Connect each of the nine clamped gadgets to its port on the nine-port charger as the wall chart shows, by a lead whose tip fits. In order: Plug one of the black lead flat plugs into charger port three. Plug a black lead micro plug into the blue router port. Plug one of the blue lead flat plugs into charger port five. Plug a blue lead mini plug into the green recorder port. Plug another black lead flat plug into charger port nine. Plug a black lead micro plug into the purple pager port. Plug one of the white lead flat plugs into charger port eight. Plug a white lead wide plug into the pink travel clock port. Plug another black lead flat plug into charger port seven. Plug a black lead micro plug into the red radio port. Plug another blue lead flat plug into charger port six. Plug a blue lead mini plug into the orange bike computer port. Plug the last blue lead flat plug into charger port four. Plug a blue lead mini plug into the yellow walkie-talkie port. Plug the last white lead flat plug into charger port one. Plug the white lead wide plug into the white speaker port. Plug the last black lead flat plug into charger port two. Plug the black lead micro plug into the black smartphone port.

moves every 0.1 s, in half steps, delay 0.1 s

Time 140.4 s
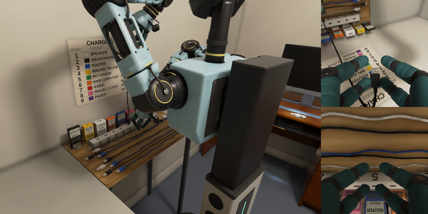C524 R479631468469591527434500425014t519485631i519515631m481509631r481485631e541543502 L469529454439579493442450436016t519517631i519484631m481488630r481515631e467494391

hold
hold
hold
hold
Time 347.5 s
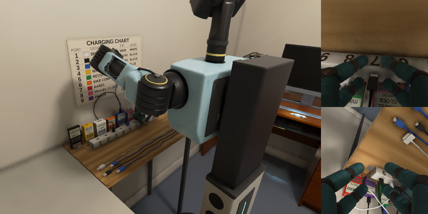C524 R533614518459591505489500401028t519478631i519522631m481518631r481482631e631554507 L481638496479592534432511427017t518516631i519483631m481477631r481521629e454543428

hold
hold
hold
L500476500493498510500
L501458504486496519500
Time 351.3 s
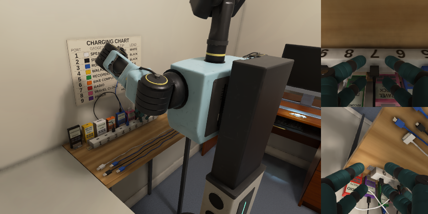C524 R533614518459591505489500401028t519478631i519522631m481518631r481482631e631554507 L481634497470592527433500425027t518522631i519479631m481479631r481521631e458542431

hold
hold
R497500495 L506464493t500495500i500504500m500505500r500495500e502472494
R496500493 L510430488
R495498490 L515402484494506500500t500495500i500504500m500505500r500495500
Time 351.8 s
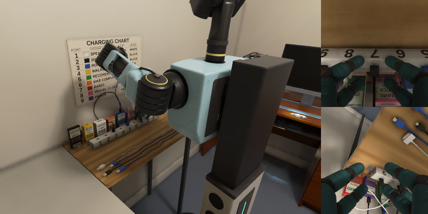C524 R533614518459591505489500401028t519478631i519522631m481518631r481482631e630554507 L481633497470592527433500425027t518522631i519478631m481478631r481522631e458541431

R493498488 L517400476484512499500t500497499i500503499m500504499r500496499
R493498488 L514412467473518499500t500492497i500511496m500512496r500488496
R493500490 L509428455465522498500t500498499i500503499m500503499r500496499
R493498490 L499452439461526497500t500495498i500507498m500508497r500492497
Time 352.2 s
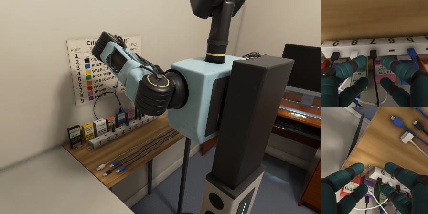C524 R532614517459591505489500401028t519478631i519522631m481518631r481482631e629554508 L484617493472593522429496430015t518515630i519484630m481485630r481515630e457532427

R491498489 L490474428459528497500t500504502i500496502m500495502r500505502e483486479
R491498487 L481490422459528498500
R493498488 L478500419459528498500
R493498490 L475506420459528498500
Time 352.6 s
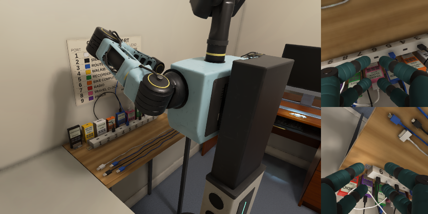C524 R530614516459591505489500401028t519478631i519522631m481518631r481482631e628554509 L483611482475597505419482445013t518515631i519486630m481486630r481513630e454528422

R493498490 L475508420459528497500i500499501
R493500490 L475510422459528497500
R493500490 L474512424459528498500
R493498490 L474514424459528498500e492508493
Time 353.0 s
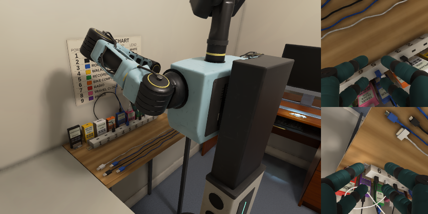C524 R529614514459591505489500401028t519478631i519522631m481518631r481482631e627554510 L478612466476596484410472467017t518517631i519483631m481484631r481516631e449530418

R493498490 L474516426459528498500
R493498488 L474516426459528498500
R493498488 L471516427459528498500
R493498488 L472518425459526498500
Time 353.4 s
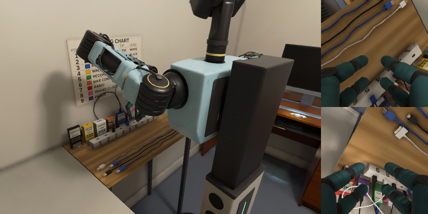C524 R528614513459591505489500401028t519478631i519522631m481518631r481482631e626554511 L474614455473591469406468488017t518517631i519483631m481484631r481516631e448531417

R493500490 L474520426459528498500
R493500490 L475520428459528498500e498516506
R493500490 L476522431461528497500e502516509
R493498490 L476522431461528497500
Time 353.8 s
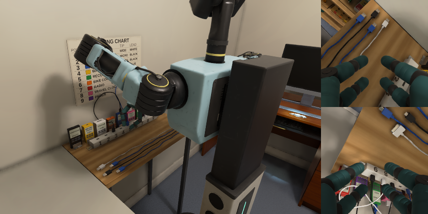C524 R526614511459591505489500401028t519478631i519522631m481518631r481482631e625554511 L469618443467582453406468511017t518517631i519483631m481484631r481516631e446534417

R493498490 L476524431461528499500
R493498488 L476526433461528499500
R493498488 L476528433461528499500
R493500490 L477532435461526497500
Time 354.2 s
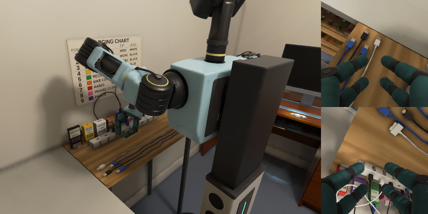C524 R525614510459591505489500401028t519478631i519522631m481518631r481482631e623554512 L465622431459569441409475534017t518517631i519483631m481484631r481516631e446537418

R493500490 L481536436461526497500
R493500490 L484542439461528497500
R493498490 L487546444461528499500
R495498490 L495552459463526498500
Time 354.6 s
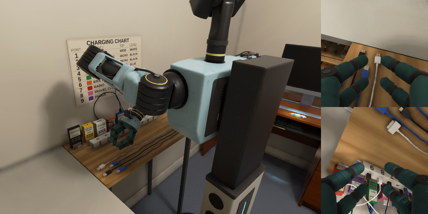C524 R524614508459591505489500401028t519478631i519522631m481518631r481482631e622554513 L461627420449555434416487553017t518517631i519483631m481484631r481516631e447544421

R495498490 L501554475469524499500e534560541
Re492496506 L503540488480516498500
hold
R499498496
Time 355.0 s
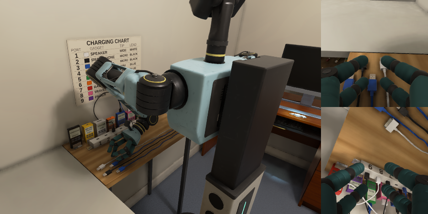C524 R523614507459591505489500401028t519478631i519522631m481518631r481482631e620554514 L460636415440541432425500566017t518517631i519483631m481484631r481516631e452555427

hold
L501500498
L501502498
L501512496500500500500
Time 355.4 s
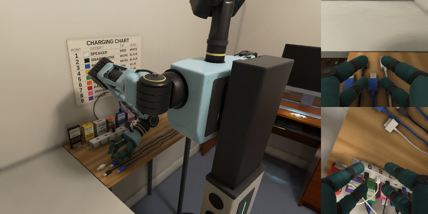C524 R523614507459591505489500401028t519478631i519522631m481518631r481482631e620553514 L460637414440541432425500566017t518517631i519483631m481484631r481516631e452555427

L502524494
L502530494
L501528496
L501518498500500500500
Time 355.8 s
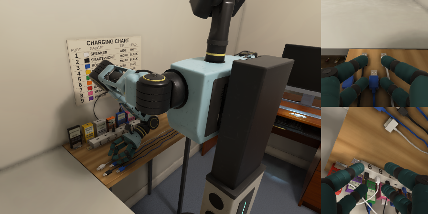C524 R523614507459591505489500401028t519478631i519522631m481518631r481482631e620553514 L460640414440541432425500566017t518517631i519483631m481484631r481516631e453557428

hold
hold
L499506498
hold
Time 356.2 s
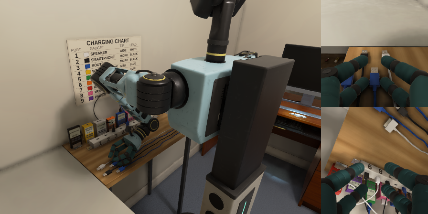C524 R523614507459591505489500401028t519478631i519522631m481518631r481482631e620553514 L460642414439540431425501566017t518517631i519483631m481484631r481516631e453559428

Lm500508500
Lm500516494r500499500
Lr500484494
Lm500516493
Lm500516493
Lm500516493
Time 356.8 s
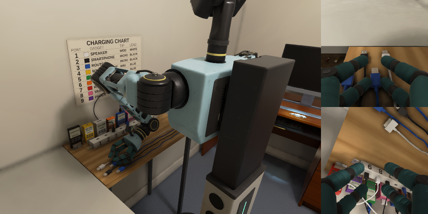C524 R523614507459591505489500401028t519478631i519522631m481518631r481482631e620553514 L460642414439540431425500566017t518517631i519483631m481488630r481516631e453559428

hold
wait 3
Rm500504500r500496500 L501472502
L506438508
L507400512504504499500m500515493
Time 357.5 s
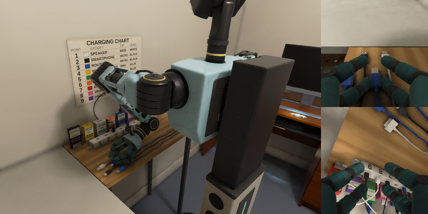C524 R523614507459591505489500401028t519478631i519522631m481519631r481481631e620553514 L460640414439541432425500566017t518517631i519483631m481489630r481516631e453558428

L511380513509508498500
L508370515511512499500e487394471
L508368515511512499500e504380472
L506368516511512499500e520368468
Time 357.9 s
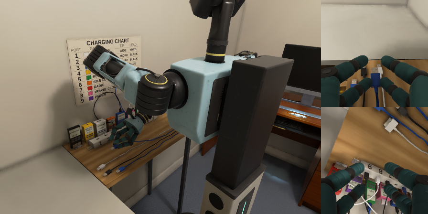C524 R523614507459591505489500401028t519478631i519522631m481522631r481478631e620553514 L462619418437546438429498570017t518517631i519483631m481489630r481516631e450543424

L508368517511512499500e534362462
L508370517511512499500e544364450
L506370516509512498500e549372437
L505370518509512498500e553380426
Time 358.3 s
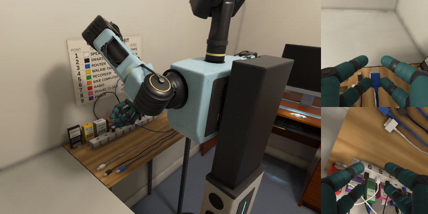C524 R523614507459591505489500401028t519478631i519522631m481522631r481478631e620553514 L463597421433551446435493575017t518517631i519483631m481489630r481516631e454520418

L505370520511512499500e557390417
L503370524511512497500e554408414
L504370528511512497500e539434416
L503372532511514497500e524458426
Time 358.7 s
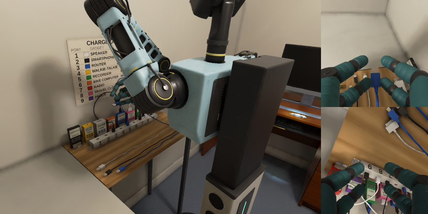C524 R523614507459591505489500401028t519478631i519522631m481522631r481478631e620553514 L464575426430556455440489579017t518517631i519483631m481489630r481516631e463501403

L502374536511514499500e513472439
L501376540511514499500e513480454
R496502493500498500500 L502380544511512499500e516484467
R484516462500490500500 L501388546511512499500e524484476
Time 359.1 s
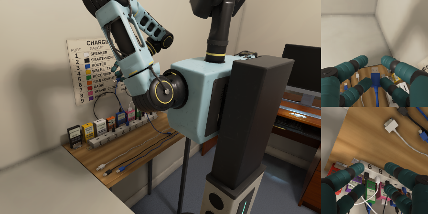C524 R523614507459591505489500401028t519478631i519522631m481522631r481478631e620553514 L464553433428560465447485583017t518517631i519483631m481489630r481516631e466494391

R469530428500480500500 L501398546510512501500e534482485
R457538404500474500500 L500410544508508500500e543480494
R453540395500474500500 L500420542506506502500e547480503
R454540391500474500500 L499432539e549482512
